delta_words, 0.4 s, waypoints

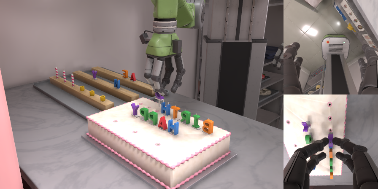R 56 270 744, 0 100 0, 75 0 66, 5, tips 18 -10 147, 18 11 147, -18 19 147, -18 -19 147. L 504 255 909, 0 100 0, -100 0 4, 126, tips 18 74 147, 18 -74 147, -18 -74 147, -18 74 147. Base. Camera 414, 0 36 93, 100 1 0

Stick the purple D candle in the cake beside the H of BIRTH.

R left 5 down 7 away 5 tipleft 1 close 5t500507497i500490496m500500500r500500500 L right 0 tipaway 0 B500500500
